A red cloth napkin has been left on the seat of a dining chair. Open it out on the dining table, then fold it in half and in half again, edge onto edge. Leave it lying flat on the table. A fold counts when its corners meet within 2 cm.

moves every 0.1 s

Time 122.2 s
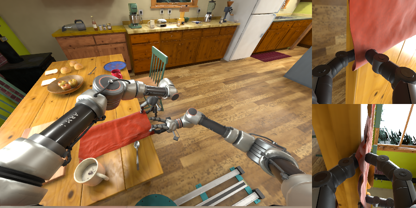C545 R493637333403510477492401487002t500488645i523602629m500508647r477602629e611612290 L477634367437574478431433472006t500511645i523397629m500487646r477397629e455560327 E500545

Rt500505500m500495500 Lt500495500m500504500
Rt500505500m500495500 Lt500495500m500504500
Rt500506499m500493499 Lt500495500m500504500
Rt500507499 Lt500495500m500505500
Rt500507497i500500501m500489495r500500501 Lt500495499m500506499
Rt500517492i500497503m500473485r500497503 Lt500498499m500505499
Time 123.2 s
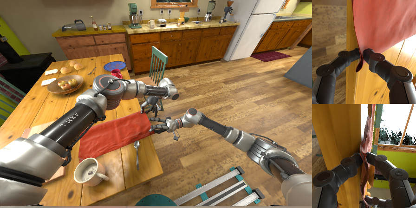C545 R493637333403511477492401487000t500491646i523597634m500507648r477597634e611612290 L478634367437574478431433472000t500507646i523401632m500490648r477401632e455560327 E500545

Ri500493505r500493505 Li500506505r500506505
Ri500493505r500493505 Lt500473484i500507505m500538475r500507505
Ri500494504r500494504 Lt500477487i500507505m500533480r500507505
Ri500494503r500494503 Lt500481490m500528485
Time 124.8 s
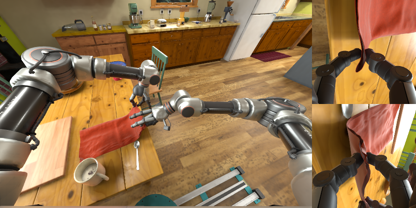C545 R481614329423563485443423471000t500491646i523577645m500507648r477578645e609573314 L467613363463592488414461466000t500507646i523408638m500490648r477408638e418537327 E500545

R478484492505500483500e464467524 L479486492503500490500t500483491i500502501m500524487r500502501
R477485492506501483500e461467522 L478487492503500490500i500502501m500526487r500502501
R477486492506501485500e461468518 L478489492502500491500t500482490i500502501m500527485r500502501
R480488492505501486500e462472514 L480490492502500492500t500481490m500528485
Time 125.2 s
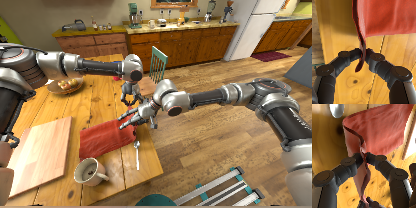C545 R472608326441580492426442466000t500490646i523577645m500506648r477578645e593559324 L458608360477597492409476465000t500506646i523411639m500490648r477411639e399534321 E500545

R485490494504501489500e467477510 L485492494502500494500t500480489i500502501m500529484r500502501
R489493496502500493500 L490495496501499496500i500502501m500530483r500502501
R494497498501500496500 L495498498t500479488i500502502m500531482r500502502
Lt500478488i500502502m500532481r500503502
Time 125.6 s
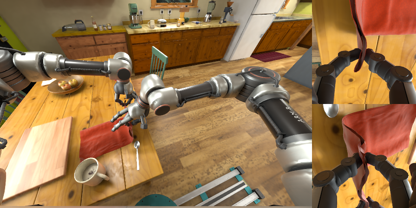C545 R467606324451587495419453464000t500491646i523577645m500506648r477578645e582552327 L453606358484598494408483464000t500506646i523413640m500490648r477413640e391534317 E500545

L500500500500500500500t500477487i500503502m500533480
Li500502501m500534479
Lt500476486m500535478r500502501
Lt500475485i500502501m500536477r500502501 B499504500
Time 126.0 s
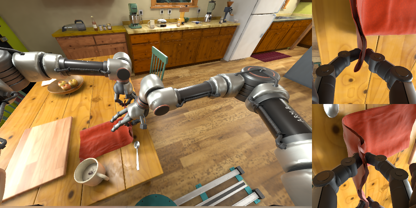C545 R467606324452587496419453464000t500491646i523577645m500506648r477578645e581552327 L453606358484598494408483464000t500506646i523415642m500490648r477416642e390534317 E500545

Lm500537476r500503501 B495514500
Lt500474484i500503501m500538475r500503501 B490528500
Lm500539474r500502501 B485541500
Lt500473483i500503501m500540473r500502501 B482550501
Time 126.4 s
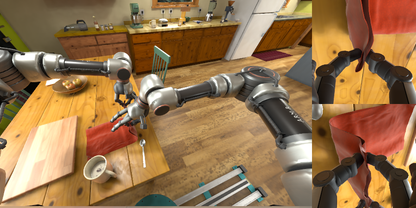C545 R467606324451587495419453464000t500491646i523577645m500506648r477578645e581552326 L453606358483598494408482464000t500506646i523419643m500490648r477419643e390533317 E500545

Lt500472482m500541472 B481554501
Li500502501m500541471r500502501 B481552500
Li500502501r500502501 B484545500
Li500502501 B488533500
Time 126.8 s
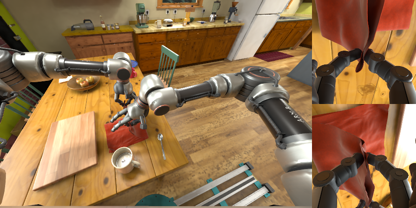C545 R467606324452587496419453464000t500491646i523577645m500506648r477578645e580552326 L453606358484599494408483464000t500506646i523420644m500490648r477421644e389534316 E500545

B493519500
hold
hold
hold
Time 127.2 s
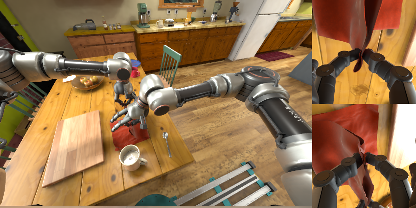C545 R467606324452587496419453464000t500491646i523577645m500506648r477578645e582552327 L453606358484599494408483464000t500506646i523422645m500490648r477422645e391534317 E500545

hold
hold
hold
hold
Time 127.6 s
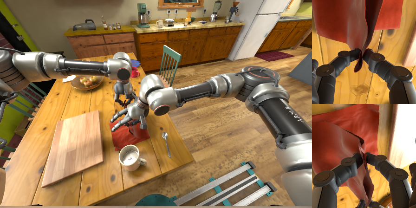C545 R467606324452587496419453464000t500491646i523577645m500506648r477578645e582552327 L453606358484599494408483464000t500506646i523422645m500490648r477422645e391534317 E500545

hold
hold
hold
hold
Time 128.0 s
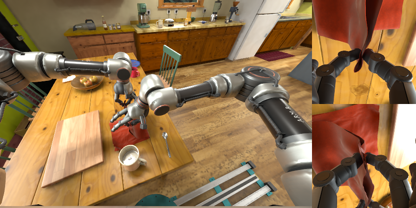C545 R467606324451587496419453464000t500491646i523577645m500506648r477578645e582552327 L453606358484598494408483464000t500506646i523422645m500490648r477422645e390534317 E500545

R500501500 L499501500
R497504497501500496500 L496504497501499497500
R492509494502499492500 L491509493502499494500
R486515491503499488500 L485516489504499490500
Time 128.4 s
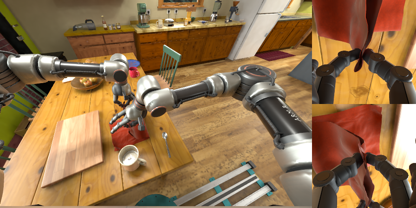C545 R465608322456590496417458463000t500491646i523577645m500506648r477578645e576551328 L451608357488599495408487463000t500506646i523422645m500490648r477422645e385535315 E500545

R483519488504499484500 L480521486505498487500
R481521486504499482500 L478522485505497485500
R481521486504499482500 L478522485505497485500
R483520487504499483500 L480521486505498486500
